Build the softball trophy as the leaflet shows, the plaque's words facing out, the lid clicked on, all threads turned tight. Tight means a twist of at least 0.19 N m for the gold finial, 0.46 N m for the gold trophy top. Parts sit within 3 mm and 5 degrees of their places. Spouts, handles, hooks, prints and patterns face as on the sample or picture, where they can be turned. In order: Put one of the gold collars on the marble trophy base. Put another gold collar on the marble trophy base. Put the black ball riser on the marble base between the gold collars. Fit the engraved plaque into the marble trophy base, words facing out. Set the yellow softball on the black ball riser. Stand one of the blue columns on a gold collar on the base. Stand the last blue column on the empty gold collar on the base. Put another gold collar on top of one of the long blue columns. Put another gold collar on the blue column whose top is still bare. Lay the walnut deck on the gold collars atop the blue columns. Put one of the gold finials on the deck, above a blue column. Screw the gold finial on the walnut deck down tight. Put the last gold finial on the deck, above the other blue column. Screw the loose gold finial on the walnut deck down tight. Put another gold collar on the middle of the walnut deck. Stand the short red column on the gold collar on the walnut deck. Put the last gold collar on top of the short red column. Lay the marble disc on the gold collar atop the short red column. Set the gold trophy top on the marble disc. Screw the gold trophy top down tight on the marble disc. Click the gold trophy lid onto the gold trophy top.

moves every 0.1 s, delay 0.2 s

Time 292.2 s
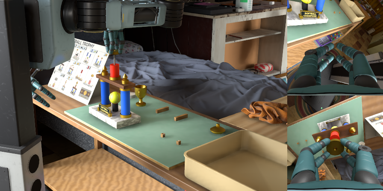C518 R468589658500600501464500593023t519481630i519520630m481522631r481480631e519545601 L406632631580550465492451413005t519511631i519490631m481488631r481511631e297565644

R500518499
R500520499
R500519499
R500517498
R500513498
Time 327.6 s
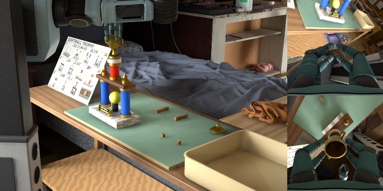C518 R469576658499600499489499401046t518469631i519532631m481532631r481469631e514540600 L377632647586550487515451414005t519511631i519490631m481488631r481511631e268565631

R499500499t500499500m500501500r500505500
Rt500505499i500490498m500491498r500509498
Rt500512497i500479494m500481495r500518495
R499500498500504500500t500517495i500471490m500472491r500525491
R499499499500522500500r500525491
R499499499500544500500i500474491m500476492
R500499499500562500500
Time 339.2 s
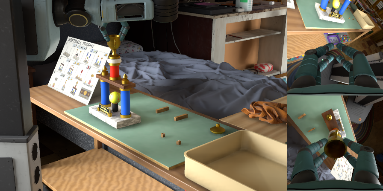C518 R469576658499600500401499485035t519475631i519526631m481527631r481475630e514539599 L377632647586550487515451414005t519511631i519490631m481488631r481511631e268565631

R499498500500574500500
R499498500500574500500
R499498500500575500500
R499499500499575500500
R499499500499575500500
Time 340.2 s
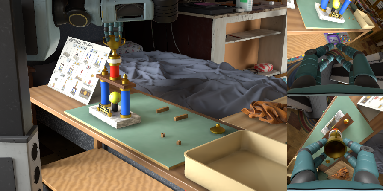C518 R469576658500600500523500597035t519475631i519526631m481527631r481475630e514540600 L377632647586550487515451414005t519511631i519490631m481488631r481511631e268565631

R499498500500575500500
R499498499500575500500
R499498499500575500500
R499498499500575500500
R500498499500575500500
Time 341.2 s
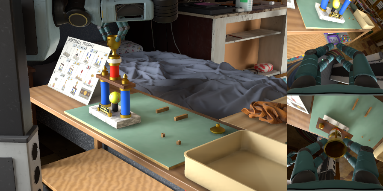C518 R468576658500600500587500450035t519475631i519526631m481527631r481475630e514540600 L377632647586550487515451414005t519511631i519490631m481488631r481511631e268565631

hold
Rt499513496i500479493m500479493r500519494
Rt500511497i500483495m500483495r500516495
Rt500504499i500494499m500494499r500505499
Rt500499500i500501500m500501500r500499500
Rt500497500i500503500m500503500r500497500
Rt500495500i500505500m500505500r500495500
Rt499491500i500509500m500509500r500490500
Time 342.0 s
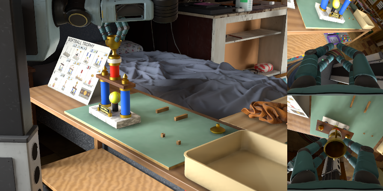C518 R469576658500600500583500444039t519473631i519528631m481529631r481473631e514540600 L377632647586550487515451414005t519511631i519490631m481488631r481511631e268565631

Rt499492500i500509500r500490500
Rt500495500i500505500m500504500r500494500
R499500499t500499500r500498500
hold
R499499499
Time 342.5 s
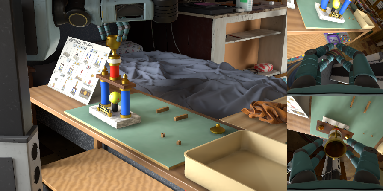C518 R469576658500600500583500444057t519464631i519536631m481537631r481463631e514540600 L377632647586550487515451414005t519511631i519490631m481488631r481511631e268565631

R500492499
R500486499500499500500
R500486499500491500500
R499491499500479500500
R499496498500461500500
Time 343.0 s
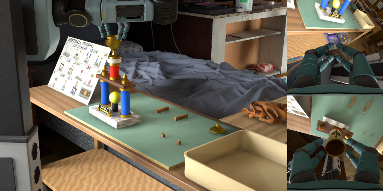C518 R469574658500600500583500444056t519464631i519536631m481537631r481463631e514541601 L377632647586550487515451414005t519511631i519490631m481488631r481511631e268565631

R500499498501445500500
R500499498501434500500
R500499499501428500500
R500499499500426500500
R500500499500425500500
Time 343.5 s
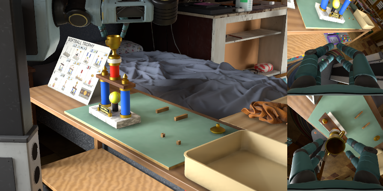C518 R469572658500600500600500499056t519464631i519536631m481537631r481463631e514542602 L377632647586550487515451414005t519511631i519490631m481488631r481511631e268565631

R500500499500425500500
R499500499501424500500
R499499498501424500500
R499499498501424500500
R500499499500425500500
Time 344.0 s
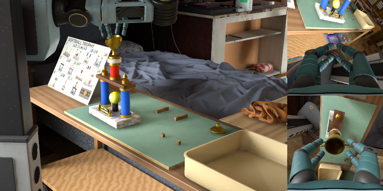C518 R469572658499600500557500582056t519464631i519536631m481537631r481463631e514542602 L377632647586550487515451414005t519511631i519490631m481488631r481511631e268565631

R500500499500425500500
R500500499500425500500
R500500499501425500500e500498499
R500500499501425500500
R500500498501424500500
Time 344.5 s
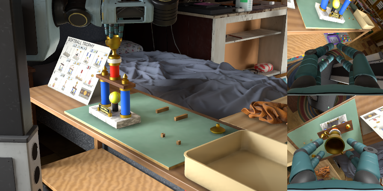C518 R468572658499600500463500593056t519464631i519536631m481537631r481463631e514542602 L377632647586550487515451414005t519511631i519490631m481488631r481511631e268565631

R500500498500424500500
R499499499500424500500
R499499499500425500500e501503503
R499499499501425500500
R500500499501425500500
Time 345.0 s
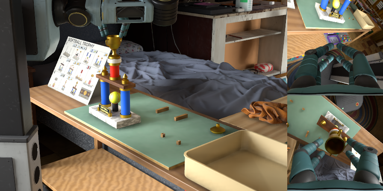C518 R468572658499600500402499520056t519464631i519536631m481537631r481463631e514542602 L377632647586550487515451414005t519511631i519490631m481488631r481511631e268565631

R500500498501425500500
R500500498501424500500
R500500499501424500500
R500499499501424500500
R500499499501425500500
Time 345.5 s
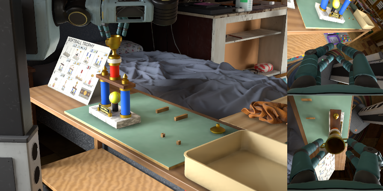C518 R468572658499600500429499429056t519464631i519536631m481537631r481463631e514542602 L377632647586550487515451414005t519511631i519490631m481488631r481511631e269565631

R499499499501425500500
R499500498501427500500
R499500498501437500500
R500501499501451500500
R500507499501469500500
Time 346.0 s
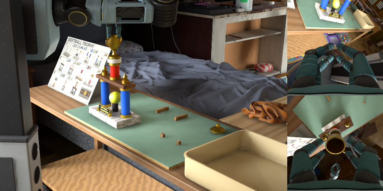C518 R468572658499600500519500402056t519464631i519536631m481537631r481463631e514543603 L377632647586550487515451414005t519511631i519490631m481488631r481511631e269565631

R500513499
R500513498500493500500
hold
hold
hold
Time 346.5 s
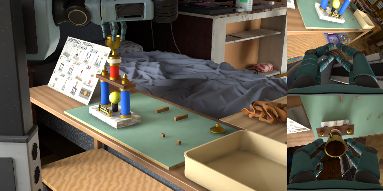C518 R469576658499600500552500414056t519464631i519536631m481537631r481463631e514540600 L377632647586550487515451414005t519511631i519490631m481488631r481511631e269565631

hold
hold
Rt500505500i500495500m500495500r500505500
hold
Rt500505500i500495500m500495500r500505500
Rt500505500i500495500m500495500r500505500
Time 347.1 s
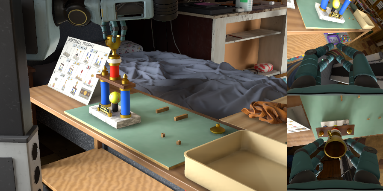C518 R468576658499600500552500415052t519466631i519535631m481535631r481465631e514538599 L377632647586550487515451414005t519511631i519490631m481488631r481511631e269565631

Rt500505500i500495500m500495500r500505500
Rt500505500i500495500m500495500r500505500
Rt500505500i500495500m500495500r500505500
Rt500499500i500499500m500499500r500505500
Rt500501500i500498500m500499500r500501500
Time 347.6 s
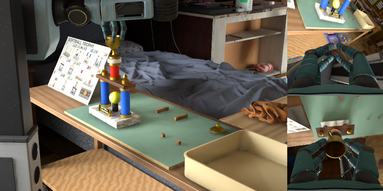C518 R468576658499600500552500415039t519473631i519528631m481529631r481472631e514538599 L377632647586550487515451414005t519511631i519490631m481488631r481511631e269565631

Rt500507498i500488497m500489497r500510497
Rt500514496i500479493m500479494r500519494
Ri500480494
R499499499500512499500m500481495
R499499499500534499500t500514497i500479494m500479494r500520494
R500499499500555500500t500512497i500482495m500482495r500517495
R500499499500569500500t500513497i500480494m500480494r500518495
R500499499499575500500t500514496i500477493m500477493r500520494
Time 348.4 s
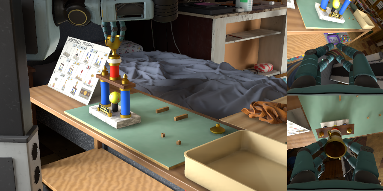C518 R468576658500600500543500410036t519474630i519526631m481527631r481475630e514539600 L377632647586550487515451414005t519511631i519490631m481488631r481511631e269565631

R500499499499578500500t499516495i500475491m500475491r500523492
R499499499499579500500t499517495i500474491m500474491r500524492
R499499499499579500500
R499499499499578500500
R499499499499578500500e500503501
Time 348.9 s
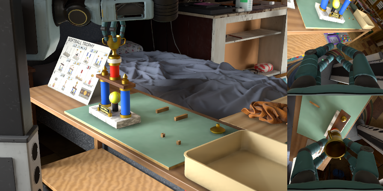C518 R469576658499600500452499412036t519475630i519526631m481527631r481475630e514539600 L377632647586550487515451414005t519511631i519490631m481488631r481511631e269565631

R499499499499578500500
R499499499499579500500
R499499499499579500500
R499499499499579500500
R499499499499579500500
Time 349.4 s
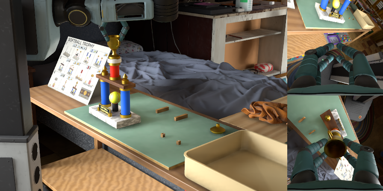C518 R469576658499600500400499495035t519475630i519526631m481527631r481475630e514539599 L377632647586550487515451414005t519511631i519490631m481488631r481511631e268565631

R499499500499578500500
R499499500500578500500
R499499500500578500500
R499499500500579500500
R499499500500579501500
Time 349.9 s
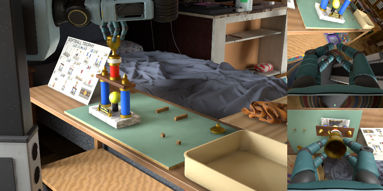C518 R469576658499600500444500583035t519474631i519526631m481526631r481475631e514539599 L377632647586550487515451414005t519511631i519490631m481488631r481511631e268565631

R499499500500579501500
R499499500500579501500
R499499500499579500500
R499499500499579500500
R500499500500578500500
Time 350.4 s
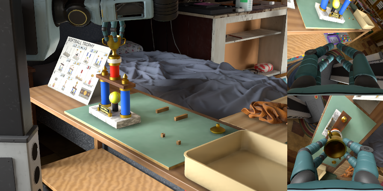C518 R469576658499600500542500591035t519474631i519526631m481526631r481475631e514538599 L377632647586550487515451414005t519511631i519490631m481488631r481511631e268565631

R500499500500578500500
R499499499500578500500
R499499499500579500500
R500499499500567500500
R500499499500545500500
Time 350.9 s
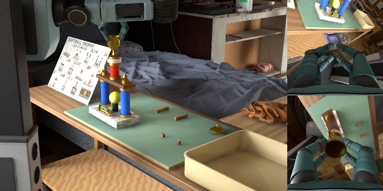C518 R468576658500600500599500512035t519474631i519526631m481526631r481475631e514540600 L377632647586550487515451414005t519511631i519490631m481488631r481511631e268565631

hold
Rt500514496i500478493m500478493r500521493
Rt500511497i500482495m500482495r500517495
Rt500513496i500479493m500479493r500519493
Rt499515495i500477491m500477492r500522492
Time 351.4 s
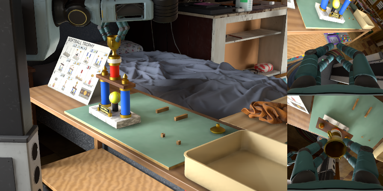C518 R468576658500600500589500454035t519474631i519526631m481526631r481475631e514540600 L377632647586550487515451414005t519511631i519490631m481488631r481511631e268565631

Rt500508498i500488497m500488497r500511497
Rt500500501i500501500m500501500r500500501
Rt500498500i500502500m500502500r500498500
Rt500496500i500504500m500504500r500496500
R500499499t500491500i500509500m500509500r500491500
Rt500490500i500510500m500510500r500490500
Rt500494500i500506500m500506500r500493500
Rm500502500r500497500
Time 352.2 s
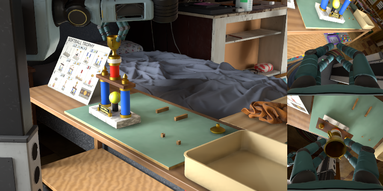C518 R469576658500600500589500454045t519469631i519531631m481531631r481470631e514540600 L377632647586550487515451414005t519511631i519490631m481488631r481511631e268565631

R499496499 L504499500502499500500
R499489499e501509507 L512500503504498499500
R500486499500497500500 L522500506507496498500
R500488499500492500500 L530500508509495497500
R500494499500486500500 L536500509511494497500
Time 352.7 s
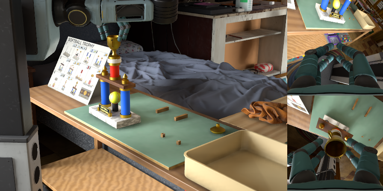C518 R468575658500600500589500454057t519463631i519536631m481537631r481464631e514541601 L378632647586550488516452414005t519511631i519490631m481488631r481511631e269565631

R500497498500480500500 L543497509512494495500e536491561
R500499498500471500500e500500500 L544497510513493495500e552476580
R500500499501462500500 L544498513515493496500e561475578
R500500499501453500500 L544502516517492498500e566484563
R500499499501443500500 L552504519520490499500
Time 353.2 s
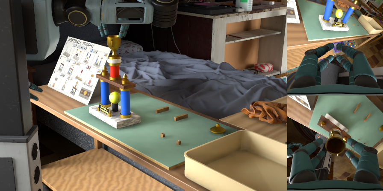C518 R468572658500600500596500471057t519463631i519536631m481537631r481464631e514544603 L393631651589545501520463409005t519511631i519489631m481488631r481511631e279566646

R499499498500435500500 L561503519522490498500
R499499498500429500500 L565502519523490497500
R499500499500427500500 L564501518521491496500
R499500499501426501500 L554500515518493497500
R499500499501426501500 L543502512513495497500
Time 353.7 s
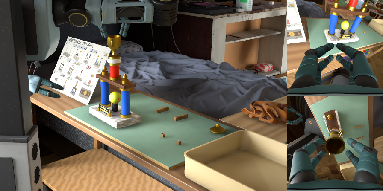C518 R469572658500600500591500542057t519463631i519536631m481537631r481464631e514542602 L413632659590539521529485406005t519511631i519489631m481488631r481511631e305565666

R499499498501425500500 L536509510
R498499498501425500500 L534519510504498499500
R499499499501425500500 L537528513
R499499499500425500500 L539532514
R499499499500425500500 L535530512
